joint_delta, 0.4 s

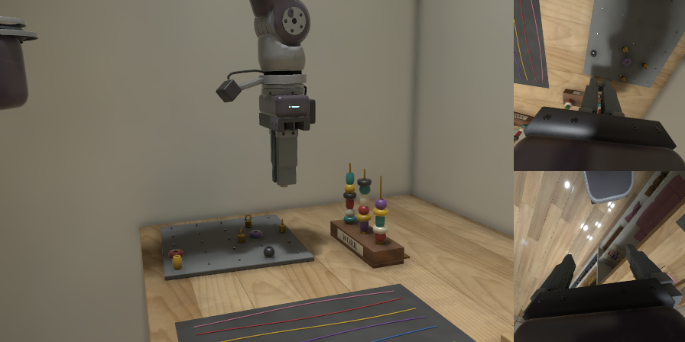R joints -13 4 41 115 0 20 13, 326 -126 221, 0 0 -100, 0 100 0, 94. L joints 56 40 28 93 0 21 -11, 276 508 128, -1 -1 -100, -71 71 0, 12. Torso joints 820. Base. Camera 590 -124 291, -49 85 -21, 87 49 -4

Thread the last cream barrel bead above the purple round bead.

R500500500500501500499500 L428555421381506640566488 B500500500
